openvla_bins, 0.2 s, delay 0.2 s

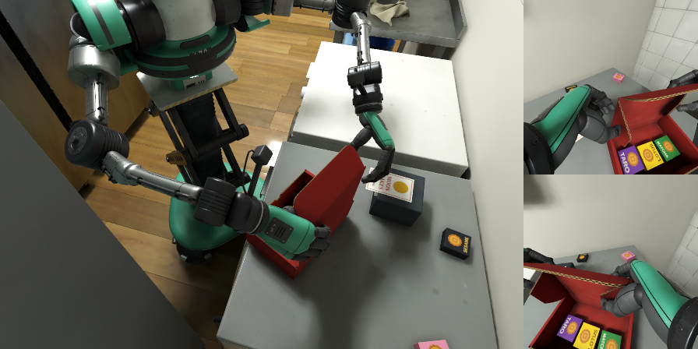R 101 98 608, 46 7 88, 74 52 -43, 27, tips 16 26 125, 21 68 125, 4 68 125, -13 68 122, -28 70 109. L 219 -5 693, -44 85 28, -74 -52 42, 30, tips 15 -24 125, 21 -69 126, 4 -69 126, -12 -70 122, -28 -72 109. Base. Camera 720, 0 -61 -79

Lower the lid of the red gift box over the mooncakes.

125 131 126 128 127 128 64 128 128 128 128 128 128 128 128 128 128 128 128 128 128 128 123 132 125 128 128 128 90 128 127 128 128 129 129 128 129 128 128 129 128 128 129 128 128 128 128
